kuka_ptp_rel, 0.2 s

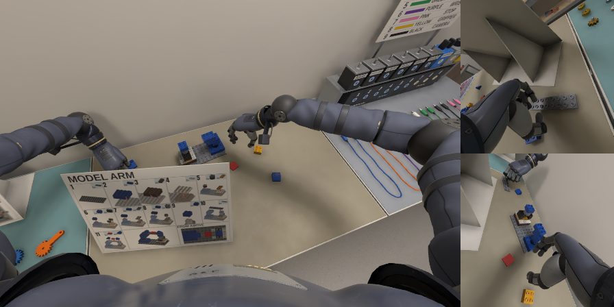R joints 71 33 -93 93 77 -40 -8, 530 -30 132, 1 0 -100, 39 92 1, 42, tips 15 18 124, 24 75 126, 7 75 125, -10 40 66, -21 39 60. L joints 61 55 -93 57 117 -86 -141, 432 429 36, 0 0 -100, 70 71 0, 14, tips 17 -26 106, 18 -67 108, 6 -43 74, -10 -40 66, -21 -40 59. Torso joints 834. Base. Head 2 57. Camera 120 2 691, 54 2 -84, 3 -100 0

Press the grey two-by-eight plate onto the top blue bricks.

R: PTP_REL {A1 -0.95, A2 6.65, A3 -0.12, A4 3.41, A5 8.56, A6 -0.39, A7 -14.87}
L: PTP_REL {A1 1.03, A2 -0.18, A3 -1.16, A4 1.79, A5 -3.25, A6 -2.20, A7 -4.42}
L: GRIP(14.7)
L: SET_thumb({thumb_x -0.3, thumb_y 0.1, thumb_z -0.6})
SET_torso({t1 -1.1})
